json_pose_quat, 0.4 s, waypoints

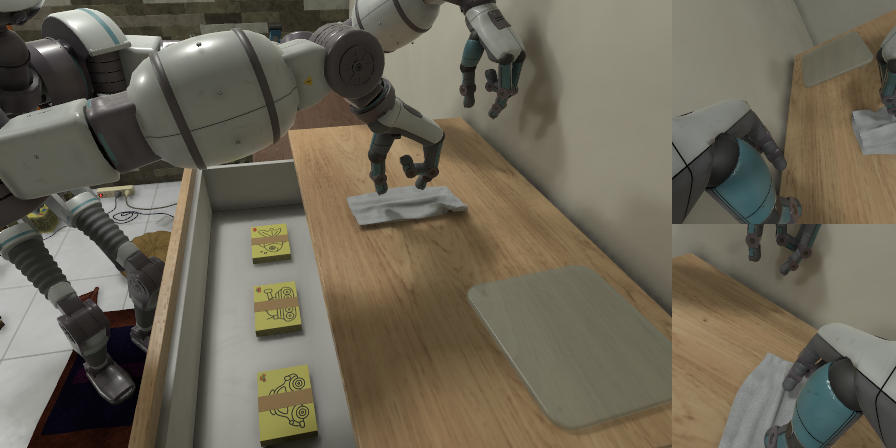R 891 251 1003, -5 5 -100, 70 72 0, 31, tips 21 22 154, 22 94 155, 8 54 93. L 938 481 1079, 1 0 -100, -93 35 0, 22, tips 21 -28 153, 22 -88 155, 9 -54 93. Camera 1126 -306 1377, -44 65 -62, 83 56 1
{"right": {"position": [0.891, 0.251, 1.003], "rotation": [0.030, -0.376, -0.926, -0.014], "gripper": 0.031, "thumb": [0.021, 0.022, 0.154], "index": [0.022, 0.094, 0.155], "middle": [0.008, 0.054, 0.093]}, "left": {"position": [0.938, 0.481, 1.079], "rotation": [0.003, -0.568, 0.823, -0.001], "gripper": 0.022, "thumb": [0.021, -0.028, 0.153], "index": [0.022, -0.088, 0.155], "middle": [0.009, -0.054, 0.093]}}

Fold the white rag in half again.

{"right": {"position": [0.904, 0.264, 0.980], "rotation": [0.043, -0.376, -0.925, -0.023]}, "left": {"position": [0.939, 0.481, 1.079]}}
